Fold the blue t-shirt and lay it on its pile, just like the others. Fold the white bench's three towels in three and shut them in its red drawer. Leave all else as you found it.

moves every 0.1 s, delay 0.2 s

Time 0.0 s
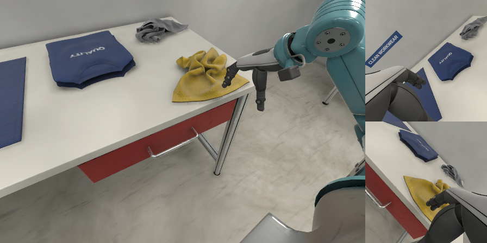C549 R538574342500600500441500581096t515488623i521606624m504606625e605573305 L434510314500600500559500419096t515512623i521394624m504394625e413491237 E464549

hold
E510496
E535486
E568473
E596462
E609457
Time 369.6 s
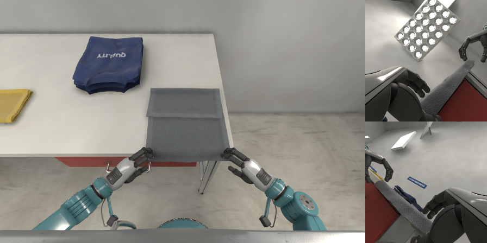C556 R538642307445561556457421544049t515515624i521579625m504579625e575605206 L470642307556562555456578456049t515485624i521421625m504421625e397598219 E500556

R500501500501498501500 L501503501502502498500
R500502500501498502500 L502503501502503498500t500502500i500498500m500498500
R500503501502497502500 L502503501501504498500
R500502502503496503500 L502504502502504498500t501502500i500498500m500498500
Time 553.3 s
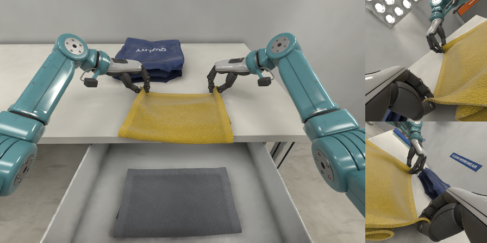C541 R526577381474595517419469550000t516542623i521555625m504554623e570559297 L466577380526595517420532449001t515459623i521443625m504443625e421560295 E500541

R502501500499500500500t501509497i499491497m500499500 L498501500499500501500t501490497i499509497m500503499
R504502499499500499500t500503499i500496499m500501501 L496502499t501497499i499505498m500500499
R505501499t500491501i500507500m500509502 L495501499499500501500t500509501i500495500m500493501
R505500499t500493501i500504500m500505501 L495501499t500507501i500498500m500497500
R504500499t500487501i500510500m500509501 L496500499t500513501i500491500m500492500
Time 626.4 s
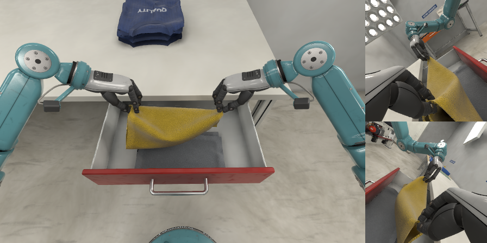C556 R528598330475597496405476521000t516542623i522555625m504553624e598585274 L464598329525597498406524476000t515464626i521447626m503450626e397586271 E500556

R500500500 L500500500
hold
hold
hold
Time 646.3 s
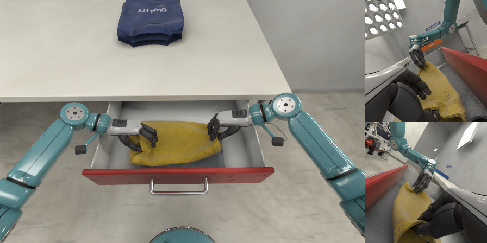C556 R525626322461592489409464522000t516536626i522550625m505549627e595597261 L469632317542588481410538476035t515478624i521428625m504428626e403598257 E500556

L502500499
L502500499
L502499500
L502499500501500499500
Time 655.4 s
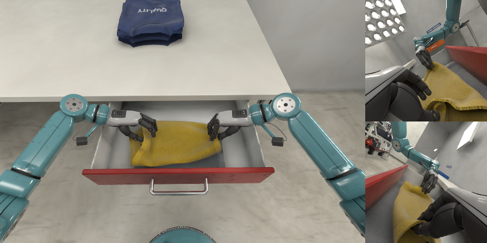C556 R525626322461592489409464522000t516537626i522550626m505549627e595597261 L469629325545588488412542479033t515477624i521429625m505429626e405598261 E500556

L503500499
L503499499500500499500
hold
L502498499
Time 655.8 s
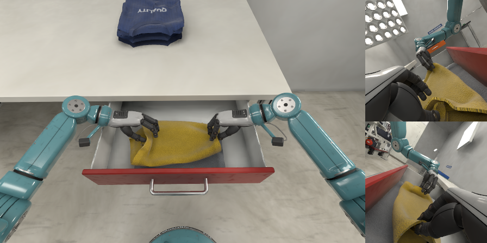C556 R525626322461592489409464522000t516537626i522550626m505549627e595597261 L471629324547588488413544478033t515477624i521430625m505430626e406598261 E500556

L502497499
L501497499
L501498499
L501498499
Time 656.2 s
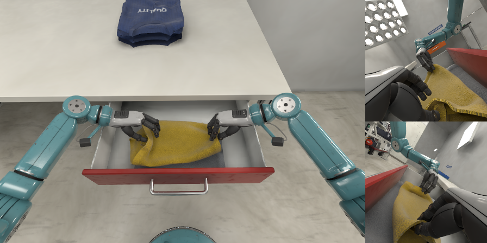C556 R525626322461592489409464522000t516537626i522550626m505549627e595597261 L472628324547587488413544478033t515477624i521430625m505430626e406598260 E500556

L501498499
L500497500
L500498500
L500498500
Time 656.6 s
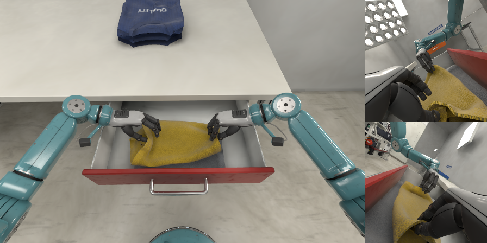C556 R525626322461592489409464522000t516537626i522550626m505549627e595597261 L472627323547587488413544478033t515477624i521430625m505430626e406598260 E500556

hold
hold
hold
hold
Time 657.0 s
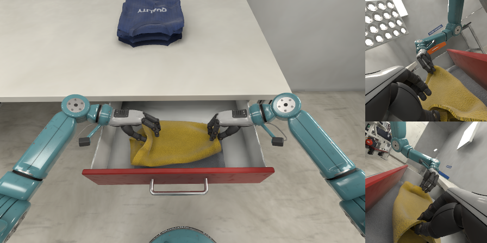C556 R525626322461592489409464522000t516537626i522550626m505549627e595597261 L472626323547587488413544478033t515477624i521430625m505430626e406598260 E500556

L500499500
L500499500500500499500
L500498500501500498500
L500498499501499498500
L500497500500499498500
L500497500500499498500
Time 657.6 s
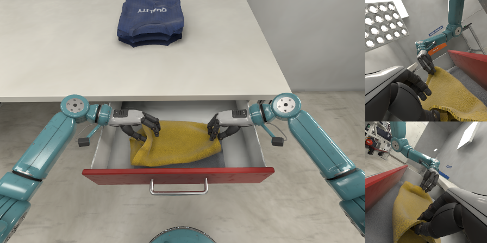C556 R525626322461592489409464522000t516537626i522550626m505549627e595597261 L472626323549587489414546479033t515477624i521430625m505430626e406598260 E500556

L500496500500500497500
L500496500500500497500
L500496500
L501497500500499499500
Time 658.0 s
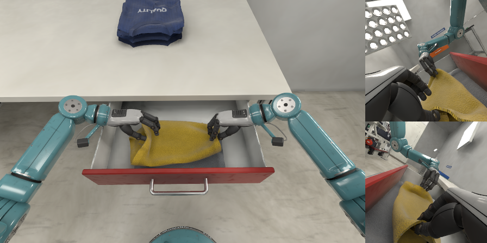C556 R525626322461592489409464522000t516537626i522550626m505549627e595597261 L472624323552585489416549478033t515477624i521430625m505430626e406599259 E500556

L501497500501499498500
L501497500
L501498500500500499500
hold
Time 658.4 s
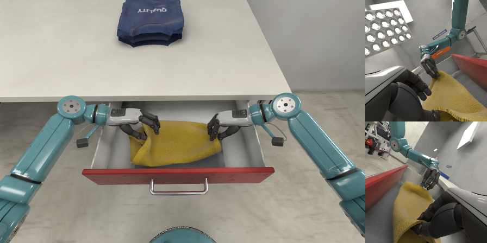C556 R525626322461592489409464522000t516537626i522550626m505549627e595597261 L473623323554584490417551477033t515477624i521430625m505430626e406599259 E500556

L500499500
hold
hold
hold
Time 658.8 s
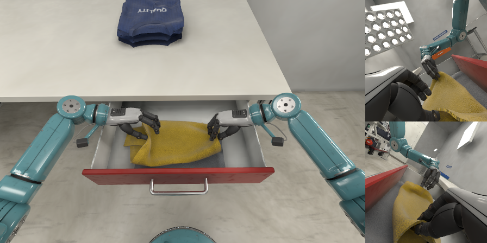C556 R525626322461592489409464522000t516537626i522550626m505549627e595597261 L473622323554583490417551477033t515477624i521430625m505430626e406599259 E500556

L500501500
L499502499
L499503499500500501500
L499503499
L500503499500501501500
L499504499500501502500
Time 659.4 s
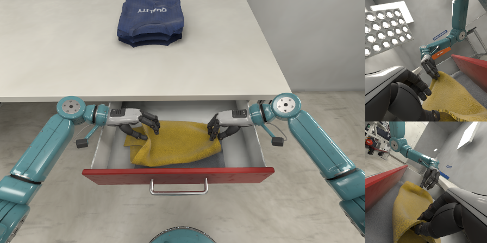C556 R525626322461592489409464522000t516537626i522550626m505549627e595597261 L472623323554584490417551477033t515477624i521430625m505430626e406599258 E500556

L499505499
L499506499500500502500
L499506498499500502500
L499506498499500502500
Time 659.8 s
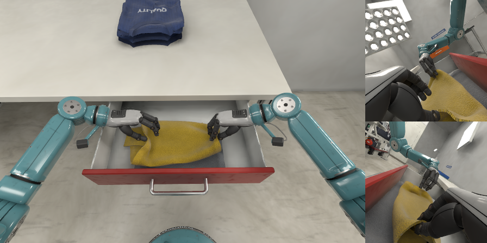C556 R525626322461592489409464522000t516537626i522550626m505549627e595597261 L472625323552585490416549478033t515477624i521430625m505430626e405599258 E500556

L499506498
L499505499500501501500
L500504499
L500503499500500501500
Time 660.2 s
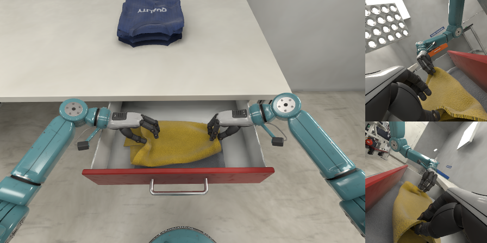C556 R525626322461592489409464522000t516537626i522550626m505549627e595597261 L472627322550586489415547478033t515477624i521430625m505430626e405599258 E500556

L500502499
L500501500500500501500
L500501500
hold
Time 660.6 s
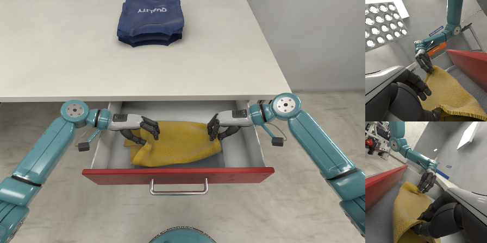C556 R525626322461592489409464522000t516537626i522550626m505549627e595597261 L471629322549586489414546478033t515477624i521430625m505430626e405599258 E500556

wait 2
L500501499
L500502497499500501500
L499503496
L500503496499500501500
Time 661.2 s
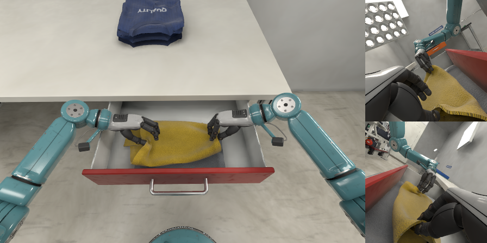C556 R525626322461592489409464522000t516537626i522550626m505549627e595597261 L471629321548587488414545478033t515477624i521430625m505430626e405599258 E500556

L500503495499500501500
L501503494498500500500
L501503494498500500500
L501502495498500500500
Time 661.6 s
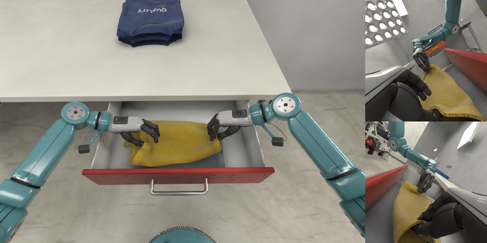C556 R525626322461592489409464522000t516537626i522550626m505549627e595597261 L471630319547587487413543477033t515477624i521430625m505430626e405599256 E500556

L501501496498500500500
L501500497
L500500498
L500501499
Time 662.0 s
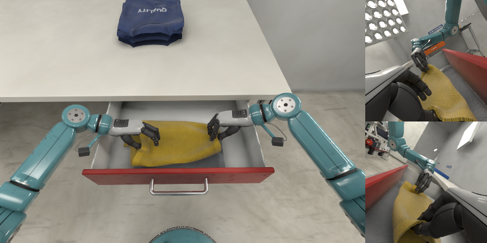C556 R525626322461592489409464522000t516537626i522550626m505549627e595597261 L472631317547587485413543476033t515477624i521430625m505430626e405600255 E500556

hold
hold
hold
L500498500t500498500i500501500m500501500
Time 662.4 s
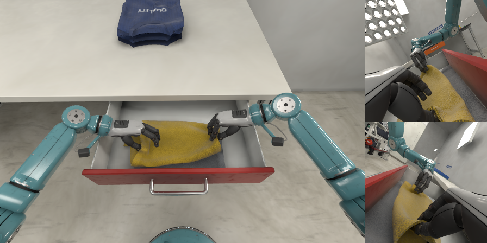C556 R525626322461592489409464522000t516537626i522550626m505549627e595597261 L472631317547587484413543476033t515477624i521430625m505430626e404600255 E500556

L500496500t500493499i500504499m500503499
L500496500t500496500i500504500m500504500
L499496500t500496499m500502499
L498496500t500500501i500500501m500502500
L497496500t500497500i500504500m500505500
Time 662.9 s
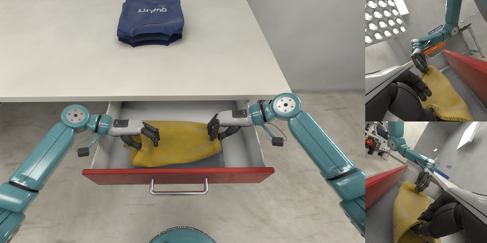C556 R525626322461592489409464522000t516537626i522550626m505549627e595597261 L472630317547587484413543476025t515473624i521433625m505433625e404600255 E500556

L498497500t500497500m500504500
L498497500t500496499m500501500
L498497500t501492498i500506498m500501499
L498497500t500497500i500504500m500504500
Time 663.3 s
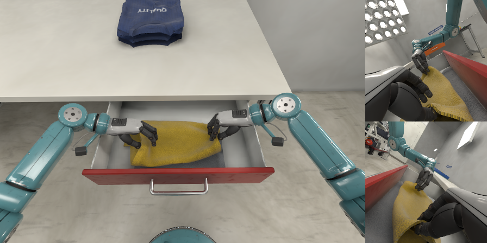C556 R525626322461592489409464522000t516537626i522550626m505549627e595597261 L471629317547587484413543476020t515471624i521436625m505437625e403599255 E500556

L498498500
L498499500t499500501i500502501
L498500500t499498500i500503500m500504500
L498501500t500497500i500505500m499504500
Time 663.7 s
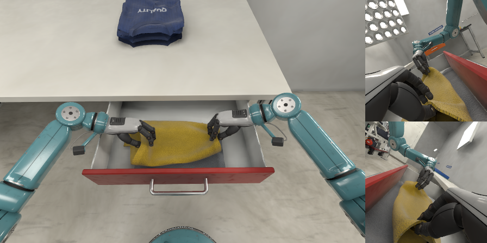C556 R525626322461592489409464522000t516537626i522550626m505549627e595597261 L470628317547587484413543476011t516466624i521440625m505440625e403599255 E500556

L498501500t500496500i500505500m499505500
L498501500i500505500m500505500
Lt500496500i500505500m500505500
Lt500496500i500505499m500505500
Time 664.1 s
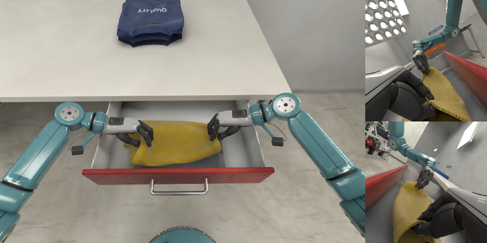C556 R525626322461592489409464522000t516537626i522550626m505549627e595597261 L469628317547587484413543476003t515463624i521446626m504445625e402599255 E500556

Lt500495500i500506499m500505500
Lt500493500m500506500
Lt501492497i499506498m501503498
Lt501484495i499511496m501506497
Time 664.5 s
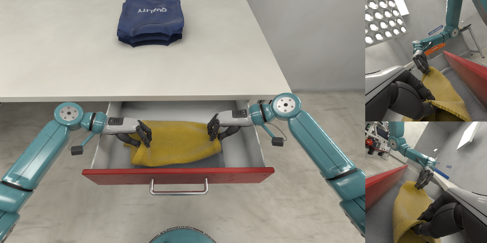C556 R525626322461592489409464522000t516537626i522550626m505549627e595597261 L469628317547587484413543476000t515463625i521448626m504449626e402599255 E500556

Lt502479492i498515494m501508495
hold
hold
hold
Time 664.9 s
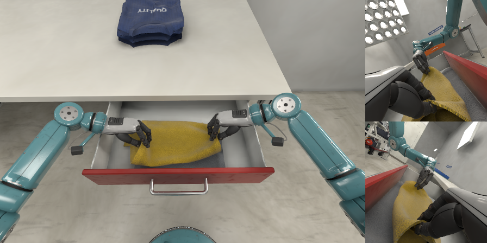C556 R525626322461592489409464522000t516537626i522550626m505549627e595597261 L469628317547587484413543476000t515463625i521449626m504449626e402599255 E500556

R500499500 L500499500
R500498500 L500497501501500501500
R501497500501500499500 L499496501
R501496500 L499495501501500502500
R501496500501500500500 L499494501502499502500
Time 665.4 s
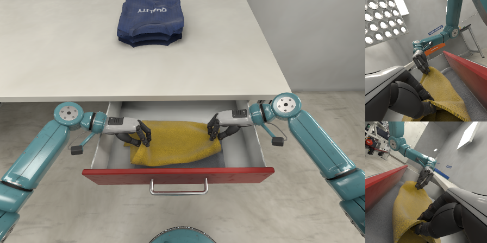C556 R525626322461592489409464522000t516537626i522550626m505549627e595596261 L469627317547587485413543476000t514463625i518450625m504450626e402598255 E500556

R501495500 L500494501502499502500
R501494499501500500500 L500493501503499502500
R501493500502500500500 L499491502503499502500
R501492500 L499490502503499503500
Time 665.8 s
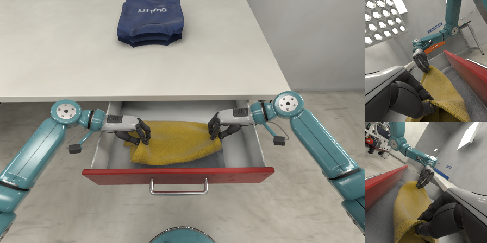C556 R525624322462592490409465522000t516537626i522550626m505549627e596596261 L468625317544589487412541477000t514463625i518450625m504450626e401598255 E500556

R500491500502500500500 L499489502504499503500
R500489500502500500500 L499487503504499503500
R501488500502500500500 L499486503503499503500
R501486501503501499500 L499485504503499503500
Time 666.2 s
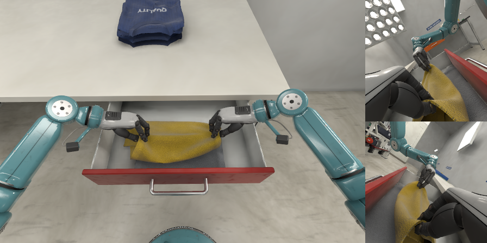C556 R525621322462592493409464521000t516537626i522550626m505549627e597595261 L468621318541591492411538477000t514463625i518450625m504450626e399596255 E500556

R501484502503501498500 L499484504503499503500
R500482502503501498500 L498483504503499502500
R500482502503501498500 L498483505503499502500
R500482503503501498500 L499483505503498502500
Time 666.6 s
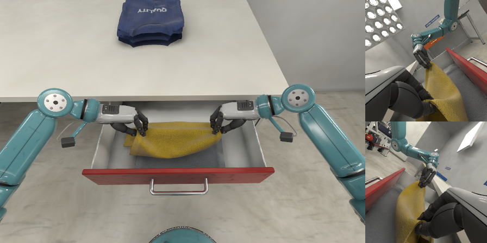C556 R526614323464593497409465520000t516537626i522550626m505549627e599593262 L467614320537593498409535478000t514463625i518450625m504450626e397594257 E500556

R501483503503501498500 L500482505503498502500
R501484503502501498500 L499483505503499502500
R500485503502501498500 L499485505502499501500
R500486503502501499500 L500486505501499501500
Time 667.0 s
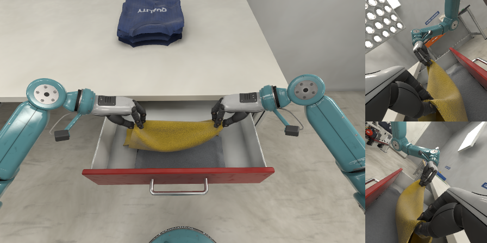C556 R526608324466594501408466520000t516537626i522550626m505549627e600592264 L467607322534594502409534477000t514463625i518450625m504450626e396592259 E500556

R500487503501501499500 L500487505501499501500
R500488503501501499500 L500488504502499501500
R500490503501501499500 L500490503502499501500
R500491502501501499500 L500491503
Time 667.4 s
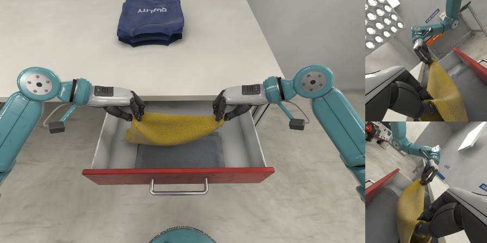C556 R526601326468595504408468521000t516536626i522550626m505549627e600589267 L466601325532595505408532476000t514463625i518450625m504450626e395590263 E500556

R500492502 L500492503
R500493502501501500500 L500494503501499501500
R500494502501501500500 L500494503
R500495502 L500495502
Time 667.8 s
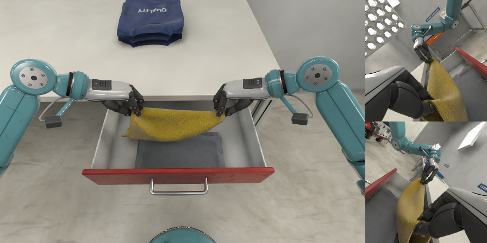C556 R526597327469595506407469522000t516536626i522550626m505549627e601588269 L466597326531595507408532476000t514463625i518450625m504450626e395589265 E500556

R500496501501500499500 L500496501
R500498501 L500498501
hold
hold
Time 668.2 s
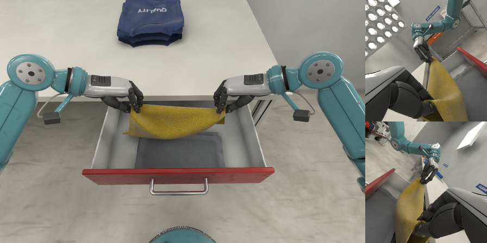C556 R526595328470595507407469522000t516536626i522550626m505549627e601587270 L466595327530595508408531476000t514463625i518450625m504450626e395588266 E500556

hold
hold
hold
hold
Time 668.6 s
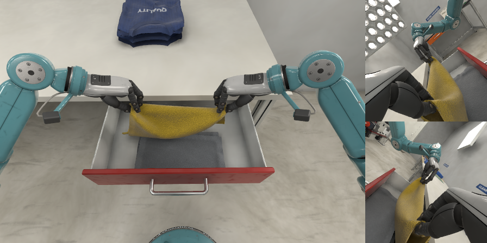C556 R526595328470595507407469522000t516536626i522550626m505549627e601587270 L466595327530595508408531476000t514463625i518450625m504450626e395588266 E500556

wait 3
R500499500
R500496499e503494500 L499496500
R500490499e504487499 L499490499e497488499
R500483499e502480498 L500483499501500500500e497479498
R500478499e500475497 L500478499e498474498
R500474500e500472498 L500473500e499472499
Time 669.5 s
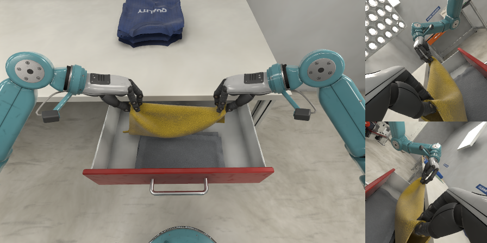C556 R526594329470595508407469522000t516536626i522550626m505549627e601585270 L466594328530595508408531476000t514463625i518450625m504450626e394585267 E500556

R501473500e500473499 L500473500e500472500
R501476500501500500500e499475498 L500476500e501475499
R500479500e498477497 L500479500e501476498
R500479500e498477497 L500479500e501477497
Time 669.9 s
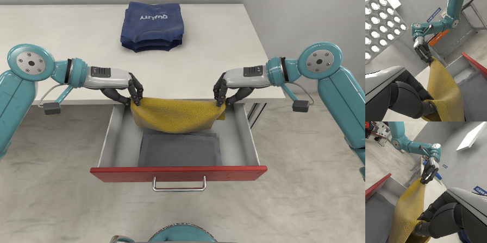C556 R526593332470595508407469522000t516536626i522550626m505549627e601584274 L466593332531595509408532476000t514463625i518450625m504450626e394585270 E500556

R500481500e498477497 L500481500e502478497
R500480500e497477498 L500480500e502477497
R500480500e497477497 L500480500e502477497
R500479500e497477498 L500479500e502476498
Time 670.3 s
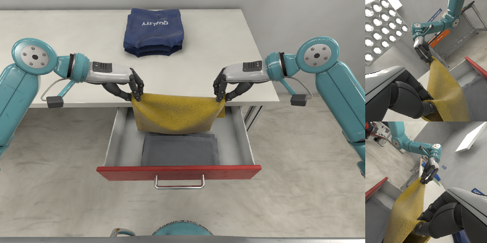C556 R526593337470595508407469522000t516536626i522550626m505549627e600582277 L466593336531595509408532476000t514463625i518450625m504450626e395583273 E500556

R500480500e498477498 L500480500e502477498
R500481500499500500500e498478498 L500480500e502478498
R500482501e497479498 L500482500e502479498
R500486500e497481497 L500486500e503480497
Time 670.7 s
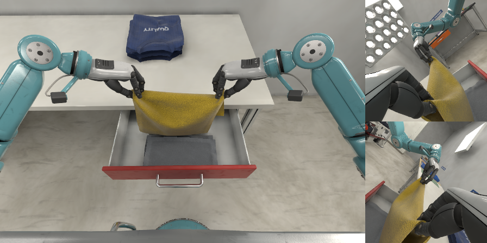C556 R526594340470595508407469522000t516536626i522550626m505549627e599582279 L466593339531595509408532476000t514463625i518450625m504450626e396582276 E500556

R500492500e497486496 L500492500e502486497
R500498500 L500498500
hold
hold
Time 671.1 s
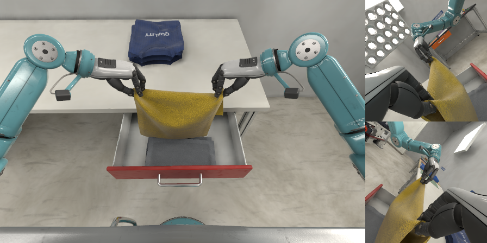C556 R526596343470595507407469522000t516536626i522550626m505549627e598583281 L466596342530595509408532476000t514463625i518450625m504450626e397583277 E500556

hold
hold
hold
hold
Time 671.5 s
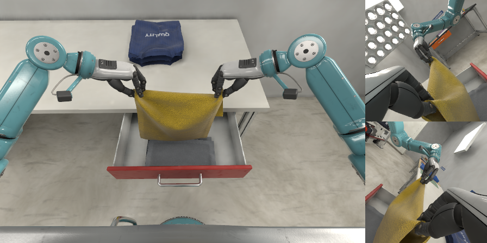C556 R526596343470595507407469522000t516536626i522550626m505549627e598583280 L466596342530595509408532476000t514463625i518450625m504450626e397584277 E500556

hold
R500497500 L500498500
R500495501501501500500 L500495501501499501500
R500493501502501500500 L500493501502499501500
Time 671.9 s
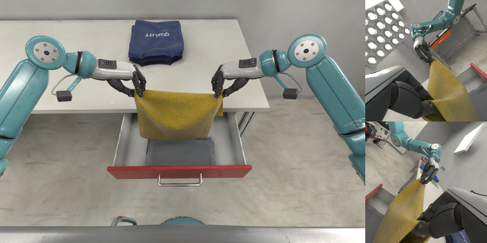C556 R526596343470595507407469522000t516536626i522550626m505549627e598583280 L466596342530595509408532476000t514463625i518450625m504450626e397583277 E500556

R500491501503501500500 L500491501502499500500
R500488501504501500500 L499489501503498500500
R500486501504502500500 L499486501504498500500
R501485501504502500500 L499485502504498500500
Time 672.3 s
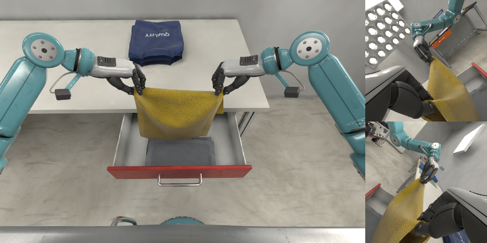C556 R526593343470595510408469522000t516536626i522550626m505549627e599583281 L466593342530595511408532476000t514463625i518450625m504450626e396583278 E500556

R501484502504502500500 L500484502504498500500
R500484502504502500500 L500484502504498500500
R500485502503502501500 L499485502503498500500
R501488502502502501500 L499488502502498500500
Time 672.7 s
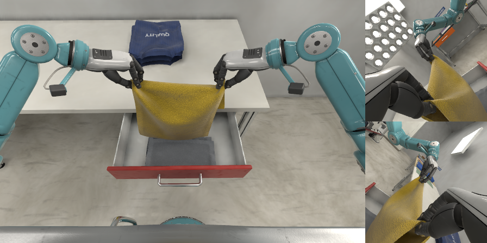C556 R526586344471594518408467523000t516536626i522550626m505549627e600581281 L466586343529594518409533475000t514463625i518450625m504450626e395581278 E500556

R501490501502501500500 L500490501502499500500
R500492501502501500500 L500492501
R500494501 L500494501501499500500
hold
